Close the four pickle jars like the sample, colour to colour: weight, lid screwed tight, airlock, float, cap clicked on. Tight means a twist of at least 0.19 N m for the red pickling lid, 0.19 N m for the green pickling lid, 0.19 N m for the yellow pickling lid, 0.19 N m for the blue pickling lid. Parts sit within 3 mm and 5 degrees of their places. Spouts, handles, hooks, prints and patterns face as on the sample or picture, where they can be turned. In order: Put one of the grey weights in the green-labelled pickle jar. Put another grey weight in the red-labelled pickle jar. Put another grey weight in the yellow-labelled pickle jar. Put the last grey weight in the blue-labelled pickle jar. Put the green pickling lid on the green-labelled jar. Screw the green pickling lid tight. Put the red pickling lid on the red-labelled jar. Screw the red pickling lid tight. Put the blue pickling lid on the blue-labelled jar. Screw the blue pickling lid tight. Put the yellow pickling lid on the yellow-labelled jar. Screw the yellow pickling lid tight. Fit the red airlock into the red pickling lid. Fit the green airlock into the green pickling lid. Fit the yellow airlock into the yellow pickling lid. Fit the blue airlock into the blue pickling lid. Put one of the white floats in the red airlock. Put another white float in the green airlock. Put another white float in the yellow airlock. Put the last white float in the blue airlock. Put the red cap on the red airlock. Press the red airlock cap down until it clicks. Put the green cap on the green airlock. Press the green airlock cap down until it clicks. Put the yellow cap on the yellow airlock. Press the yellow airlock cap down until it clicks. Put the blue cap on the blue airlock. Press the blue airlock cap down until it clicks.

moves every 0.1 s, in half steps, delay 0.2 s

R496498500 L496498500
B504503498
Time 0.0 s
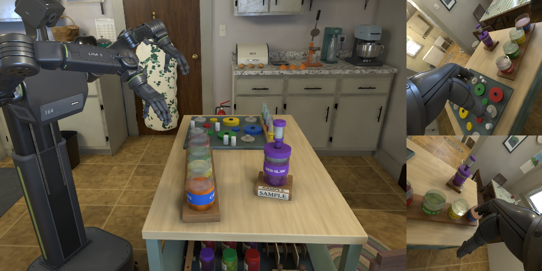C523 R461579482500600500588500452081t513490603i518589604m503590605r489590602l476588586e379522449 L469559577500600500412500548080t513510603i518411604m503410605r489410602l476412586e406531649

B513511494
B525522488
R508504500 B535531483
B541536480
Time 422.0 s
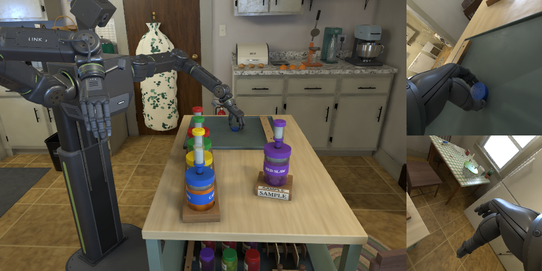C523 R439561421500600500532500405081t513490603i518589604m503590605r489590602l476588586e355514434 L541638603500600500422500563038t513488605i520437606m505438606r491467555l482467550e466558650

L498482498t501488498i500507499m500507499r500500498l501500498
L498462492t501488498r500500498l501499498
L495434474500502500500t501487498m500507498r500500498
L493414450500504500500i499507499r500500498l500500498
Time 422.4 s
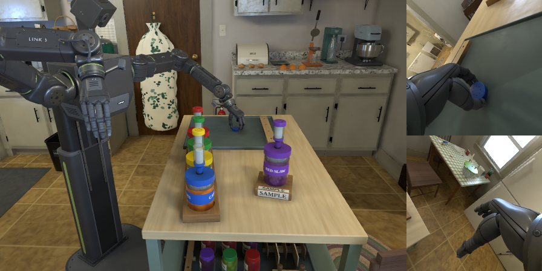C523 R439561421500600500532500405081t513490603i518589604m503590605r489590602l476588586e355514434 L541638603500600500422500563035t513485604i520437605m505438605r492466553l482467548e466558650

L490408422500506500500t501486498r500500498l500500498
L490412396500508500500i499507499r500500498
L489422378500510500500t501484497i499508499m500508498r500499498l500500498
L489434366500510500500t501482496i499509498l500499499
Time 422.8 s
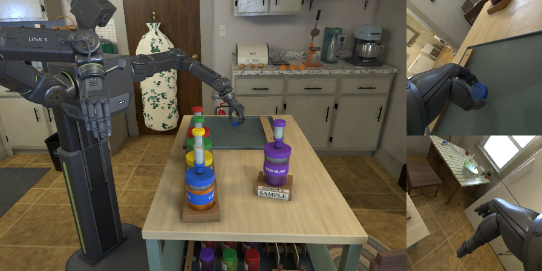C523 R439561421500600500532500405081t513490603i518589604m503590605r489590602l476588586e355514434 L540627597500600500423500564034t513486605i520438605m505439605r492466550l482467545e465557651

L487444360498510500500l500499499
L487450356498508500500r500499499e567508450
L485454356498508500500l500499499e573504440
L485454356500508500500e576498430
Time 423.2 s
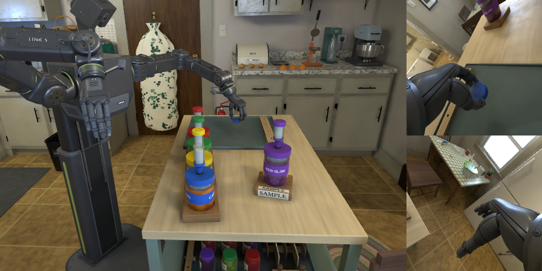C523 R439561421500600500532500405081t513490603i518589604m503590605r489590602l476588586e355514434 L539616578500600501427499568034t513485605i520438605m506439605r492466548l482466544e471558647

L483456356500508500500e574498424
L481454356500508500500r500499499e576494412
L479454356500508498500e570494408
L475454357498508498500e568490402
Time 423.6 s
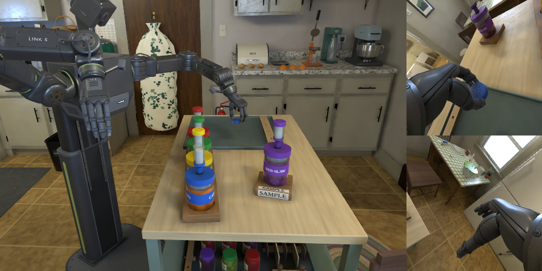C523 R439561421500600500532500405081t513490603i518589604m503590605r489590602l476588586e355513434 L536610556499600500430499571034t513485605i520438605m506439605r492465548l482465543e482558637

L471454359498508498500e560486399
L469454359498506500500
L465454361498508500500
L461454361
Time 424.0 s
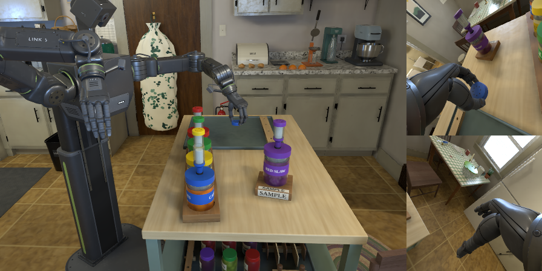C523 R439561421500600500532500405081t513490603i518589604m503590605r489590602l476588586e355514434 L533603534500600500433500574034t513485605i520438605m506439605r492464547l482465543e492557623

L459452363500508500500
L455452363500508500500e529478377
L451452363500508500500t502483496e521474373
L449452365498508498500e513472372
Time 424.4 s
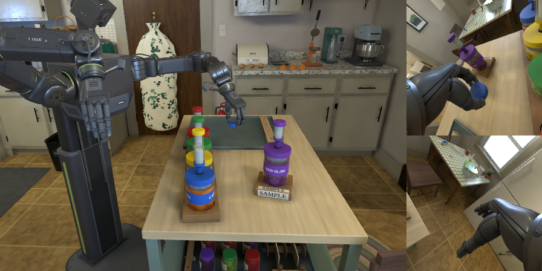C523 R439561421500600500532500405081t513490603i518589604m503590605r489590602l476588586e355514434 L528596513499600500435500576034t513485605i520438605m506439605r492464547l482465543e499554606

L445452367498508498500e505474372
L443452369498508498500e495470374
L439452371498508500500
L437454371498508500500
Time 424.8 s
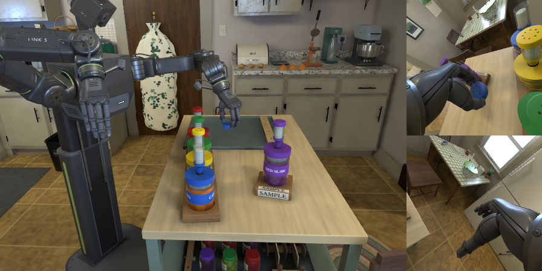C523 R439561421500600500532500405081t513490603i518589604m503590605r489590602l476588586e355514434 L521589492500600500439499579034t513485604i520438605m506439605r492464547l482465543e502550587

L435452372498508500500
L433454374498508500500
L431456374498508500500
L431462376498510498500e443480373
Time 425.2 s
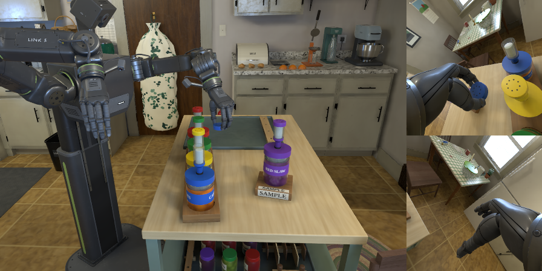C523 R439561421500600500532500405081t513490603i518589604m503590605r489590602l476588586e355514434 L511582472499600500442499581034t513485604i520438605m506439605r492464547l482465543e499546567

L433482380498510498500e437488381
L439502391
L456524423498506500500
L475536457
